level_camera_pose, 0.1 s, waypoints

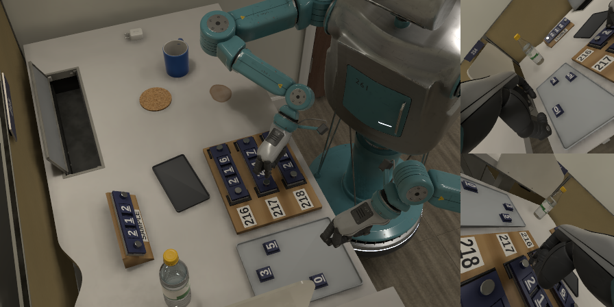R 97 1158 835, -12 98 -13, -65 -18 -74, 0, tips 21 43 80, 18 45 123, 6 44 75. L 256 1069 592, 0 100 0, 95 0 33, 22, tips 16 -21 107, 16 -73 108, 7 -44 74. Base. Camera 1228, 0 79 62, 100 0 0
R524789459488598487435482426000t500500500i500500500m500500500 L564767398500600500595500533022t500500500i500500500m500500500 B500500500

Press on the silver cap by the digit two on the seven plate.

R525790459488598487435482426000t500501500i500502500 L564767398500600500594500533023i500501500m500500499
